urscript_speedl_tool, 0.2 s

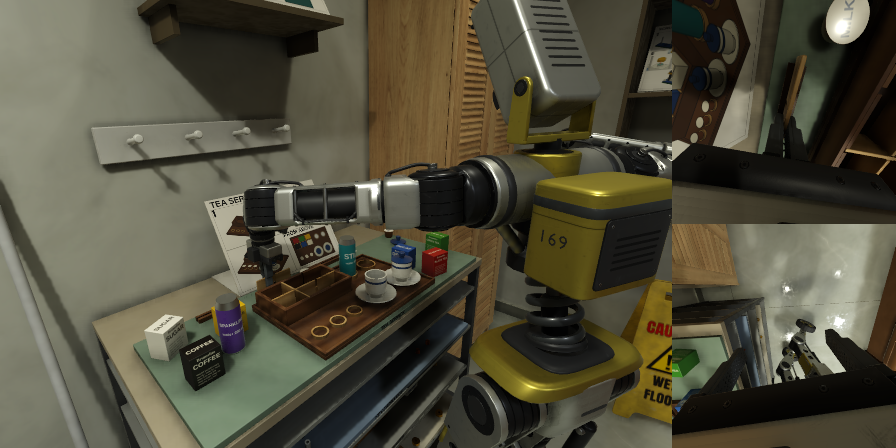R 638 304 962, 0 100 0, 81 0 -58, 110. L -215 454 880, 0 100 0, 70 0 -71, 4. Base. Camera 501, -1 31 95, 100 4 0

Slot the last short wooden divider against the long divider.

speedl(in_tool([0.000, 0.000, 0.000, 0.00, 0.00, 0.00]), a=5) # right
rq_move(1) # right
speedl(in_tool([0.003, 0.005, -0.089, -0.01, 0.00, -0.06]), a=5) # left
rq_move(252) # left
set_base([0.000, 0.000, 0.00])
